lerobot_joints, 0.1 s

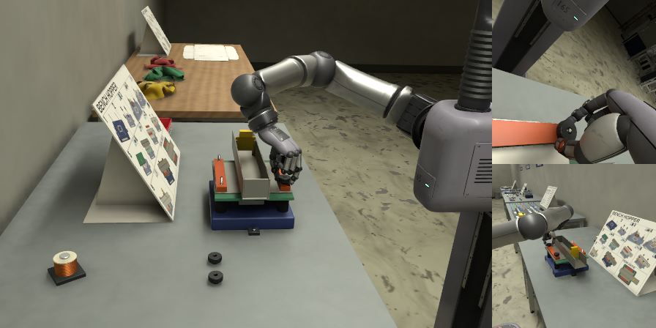R joints 112 36 74 91 -35 -86 -90, 421 -38 108, 1 0 -100, -76 65 0, 10, tips 12 25 104, 14 57 106, 5 38 53, -9 37 47. Torso joints 633. Base. Camera 612 885 522, -11 -92 -38, -99 10 4
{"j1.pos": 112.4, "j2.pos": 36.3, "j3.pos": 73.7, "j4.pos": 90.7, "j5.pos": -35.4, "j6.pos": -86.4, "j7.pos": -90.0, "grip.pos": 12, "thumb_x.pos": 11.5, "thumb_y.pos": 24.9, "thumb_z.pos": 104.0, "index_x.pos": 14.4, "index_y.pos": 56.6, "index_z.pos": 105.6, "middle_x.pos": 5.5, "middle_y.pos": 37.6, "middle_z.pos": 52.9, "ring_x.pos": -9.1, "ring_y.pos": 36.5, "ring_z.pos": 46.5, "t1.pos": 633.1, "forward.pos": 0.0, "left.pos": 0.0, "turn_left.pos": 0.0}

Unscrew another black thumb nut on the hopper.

{"j1.pos": 111.4, "j2.pos": 33.3, "j3.pos": 74.4, "j4.pos": 87.7, "j5.pos": -35.5, "j6.pos": -92.4, "j7.pos": -97.6, "grip.pos": 0, "thumb_x.pos": 12.8, "thumb_y.pos": 42.6, "thumb_z.pos": 98.1, "index_x.pos": 16.3, "index_y.pos": 35.5, "index_z.pos": 98.2, "middle_x.pos": 5.5, "middle_y.pos": 37.7, "middle_z.pos": 52.8, "ring_x.pos": -9.2, "ring_y.pos": 36.6, "ring_z.pos": 46.4, "t1.pos": 633.1, "forward.pos": 0.2, "left.pos": 0.1, "turn_left.pos": 0.0}
